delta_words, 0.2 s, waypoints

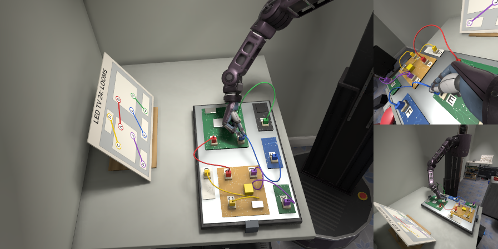R 138 935 701, 59 47 -66, -81 37 -46, 0, tips 12 35 106, 14 46 106, 6 38 53, -8 36 47, -18 35 43. Base. Camera 1040, -5 78 63, 100 6 0

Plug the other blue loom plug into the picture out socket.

R down 1 away 1 tipnear 1 ccw 1 open 1t502523491i504478490m500500500r500500500l501499500 B500500500
